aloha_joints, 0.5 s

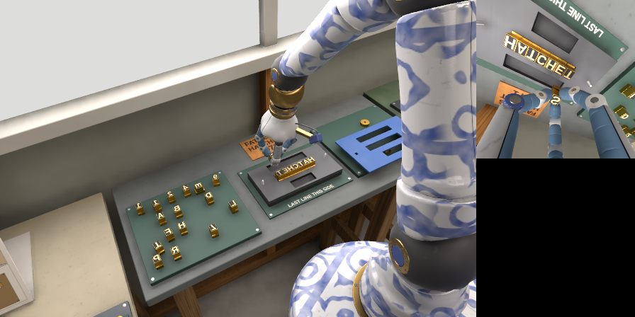R joints 40 21 16 120 -4 32 -88, 443 -174 64, 14 -1 -99, 41 91 5, 15, tips 0 -14 146, 14 7 147, -15 8 147. Torso joints 528. Base. Camera 89 346 665, 49 -53 -69, -78 -63 -6
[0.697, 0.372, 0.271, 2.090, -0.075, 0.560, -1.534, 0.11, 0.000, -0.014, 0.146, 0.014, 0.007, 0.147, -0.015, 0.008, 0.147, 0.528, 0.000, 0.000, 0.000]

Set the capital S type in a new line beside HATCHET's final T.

[0.691, 0.405, 0.270, 2.105, -0.085, 0.510, -1.541, 0.00, 0.000, -0.007, 0.143, 0.001, 0.003, 0.141, -0.003, 0.002, 0.140, 0.528, 0.000, 0.000, 0.000]
